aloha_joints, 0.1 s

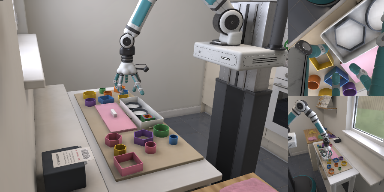R joints 24 40 113 1 27 -24, 499 -188 92, 1 1 -100, 100 -1 1, 61, tips 0 -38 147, 113 -37 129, 23 32 147, -22 31 146, -113 -37 129. Torso joints 776. Base. Camera 931 947 496, -40 -85 -34, -91 41 2
[0.411, 0.704, 1.968, 0.021, 0.465, -0.421, 0.38, 0.000, -0.038, 0.147, 0.113, -0.037, 0.129, 0.023, 0.032, 0.147, -0.022, 0.031, 0.146, -0.113, -0.037, 0.129, 0.776, 0.000, 0.000, 0.000]

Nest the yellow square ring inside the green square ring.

[0.480, 0.744, 1.901, -0.001, 0.490, -0.270, 0.39, 0.000, -0.038, 0.147, 0.113, -0.037, 0.129, 0.023, 0.031, 0.147, -0.022, 0.031, 0.146, -0.113, -0.036, 0.129, 0.776, 0.000, 0.000, 0.000]
